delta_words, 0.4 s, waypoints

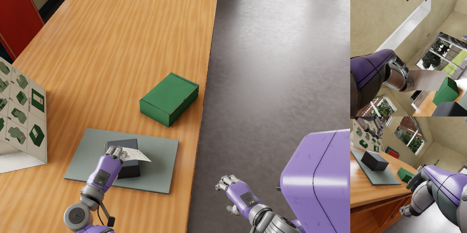R 166 859 470, -23 87 44, -40 -50 77, 50, tips 14 14 125, 21 79 126, 4 80 125, -13 80 122. L -150 788 574, 15 40 90, -43 85 -31, 0, tips 15 -41 124, 21 -53 125, 4 -50 125, -12 -48 122. Base. Camera 1737, 1 73 68, 100 -2 0

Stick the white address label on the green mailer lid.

R right 0 open 1t501501500i500500500m500499500r500500500 L right 0t500493497i499504499m500505497r500500500 B505465525
